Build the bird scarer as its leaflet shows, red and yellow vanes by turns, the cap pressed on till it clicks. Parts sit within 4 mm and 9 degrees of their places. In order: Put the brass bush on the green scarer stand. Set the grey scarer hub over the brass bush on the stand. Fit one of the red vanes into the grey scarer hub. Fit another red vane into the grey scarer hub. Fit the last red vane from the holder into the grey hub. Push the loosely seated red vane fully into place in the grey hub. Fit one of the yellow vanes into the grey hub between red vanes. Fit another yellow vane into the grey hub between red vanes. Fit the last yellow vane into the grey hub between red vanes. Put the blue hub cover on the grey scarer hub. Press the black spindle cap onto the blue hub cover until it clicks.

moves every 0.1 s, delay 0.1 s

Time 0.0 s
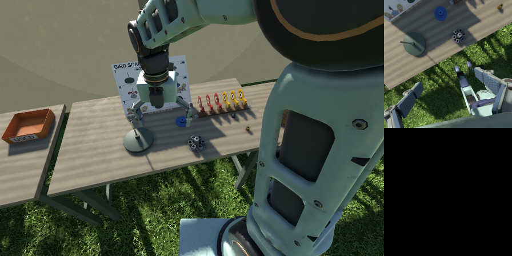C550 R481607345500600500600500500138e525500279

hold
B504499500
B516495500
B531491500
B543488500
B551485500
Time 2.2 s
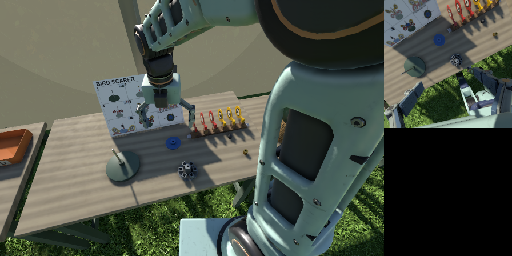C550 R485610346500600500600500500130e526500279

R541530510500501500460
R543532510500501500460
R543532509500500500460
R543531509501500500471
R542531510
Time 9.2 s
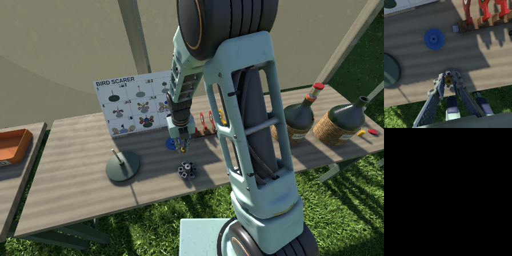C550 R491658355501600500595500531020e512516310

R450488499500494500500
R449488499500494500500
R449489498500494501500
R450489498500494501500
R450488499500494500500
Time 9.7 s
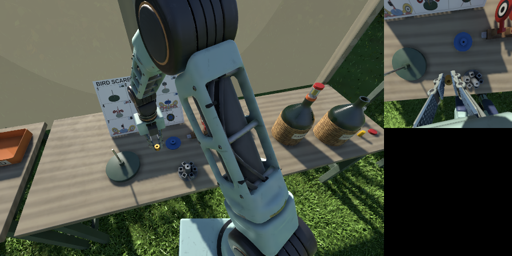C550 R463651355500600500591500541020e501518306

R449489499500495500500
R449489499500495501500
R450488499501494501500
R450488499501494501500
R454489499500495501500
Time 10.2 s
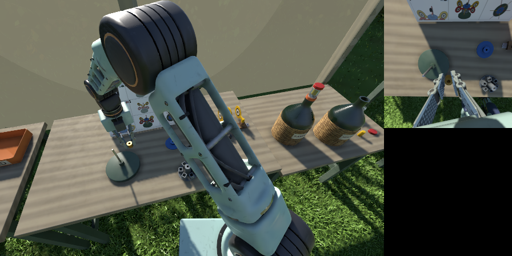C550 R435645354500600500586499551020e490525305

R461491499500496501500
R472494499500497501500
R483496499500498500500
R493498500
R498499501
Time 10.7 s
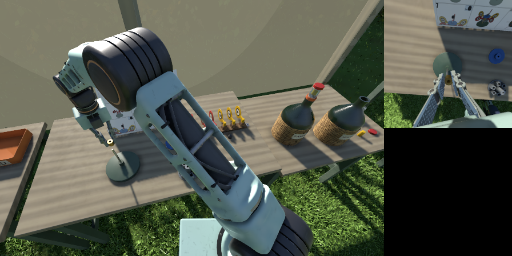C550 R419641354501600500583499556020e482532305

R500500500500500501500
hold
hold
R501506496e496500496
R501512492
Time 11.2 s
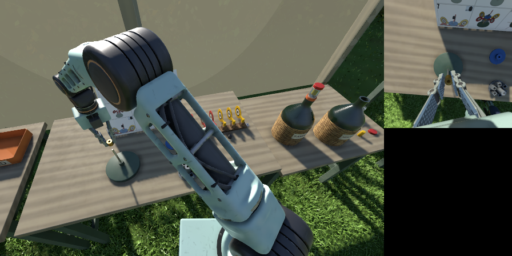C550 R419642354500600500583500556020e482532305

R501511492
R501507496
R501505498
R500505499
R499505500
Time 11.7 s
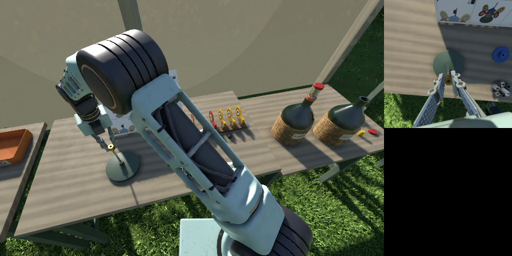C550 R419646351500600500583500556020e480532304

R500505500
R500506500
R500505500
R500503500
hold
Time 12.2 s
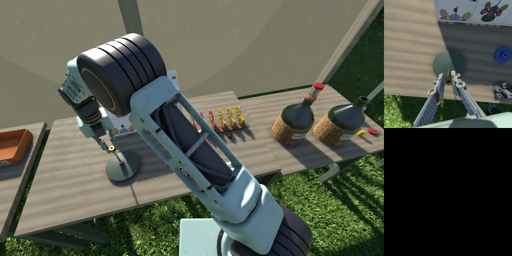C550 R419649351500600500583500556020e479534305

hold
hold
R500511500
R500523500
R500535501
R500540501
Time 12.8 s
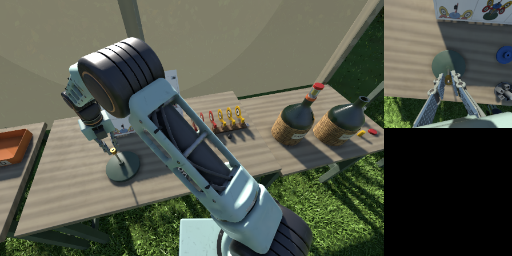C550 R419654351500600500583500556020e478536306

R500539500
R500532500
R500522500
R500513500500500500515
R500505500
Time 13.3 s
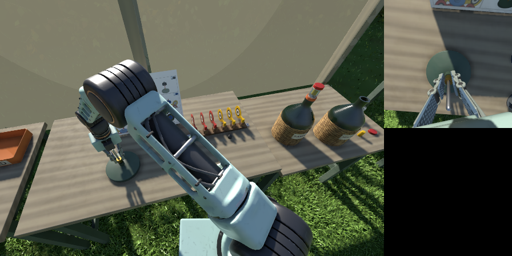C550 R419673351500600500583500556020e473547309

hold
hold
hold
hold
R500490500
R500478500
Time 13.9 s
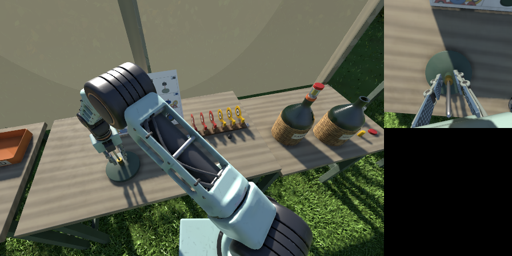C550 R419674351500600500583500556035e473548310

R500465500
R500456500
R500450500
R502449500
R511456499500501500500
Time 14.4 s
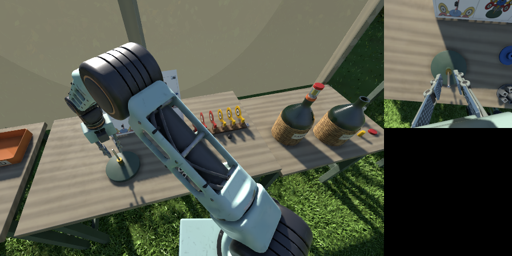C550 R419654351500600500583500556035e478536306

R523466498500502500500
R536488497500503499500
R544510496500504499515
R547520496500504500500
R548520495499504500500
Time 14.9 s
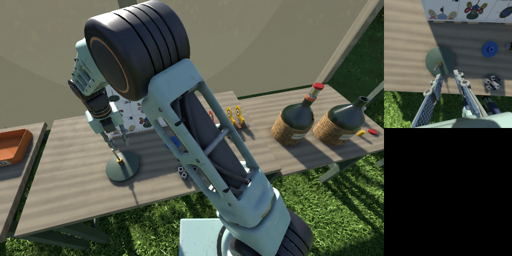C550 R434643350500600501586500552035e489523302

R549519495499505499500
R548520495500505499500
R547519495500504500500
R547519496500504500500
R548519496500504499500
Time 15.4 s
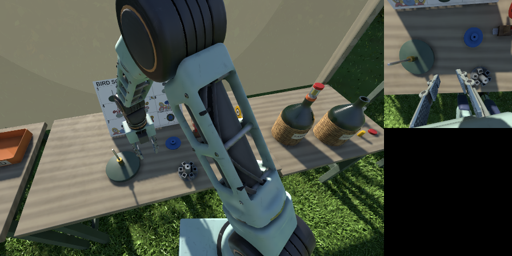C550 R460654347499600500590500544050e499517303

R548520495500505499500
R548520496500505499500
R548519496500504500500
R544518496499504500500
R537515496500504499500
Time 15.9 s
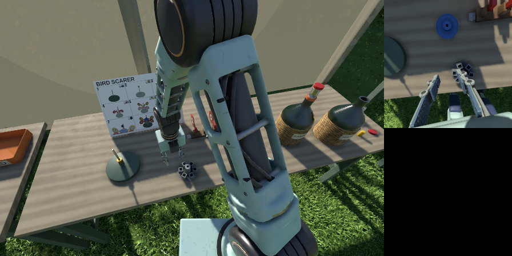C550 R487664344500600501593500537050e508516308

R527511497
R516506499500501500500
R507502500
hold
R499500500500500499500
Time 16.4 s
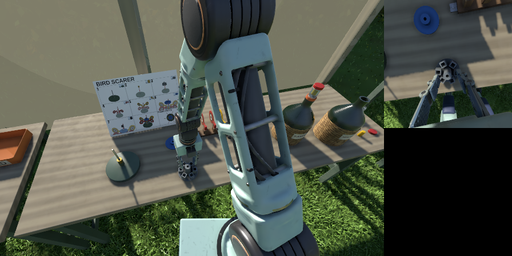C550 R500669343499600500594501533050e513518313

hold
hold
R500506500
R500513500
R499517499
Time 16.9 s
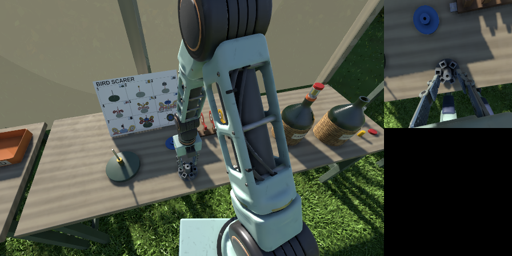C550 R499670343500600500594500533050e512518313

R499518500
R499514499
R500509499
R500504500
hold
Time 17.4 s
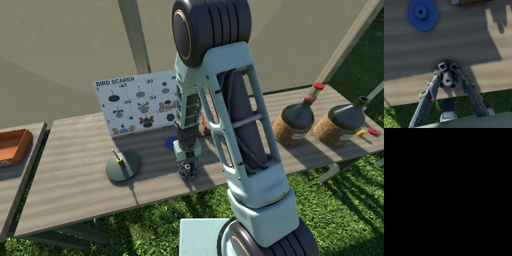C550 R499678343500600500594500533050e509524318

hold
R500501500500500500460
R500501500500500500460
R500501500500500500490
R499501499500500501460
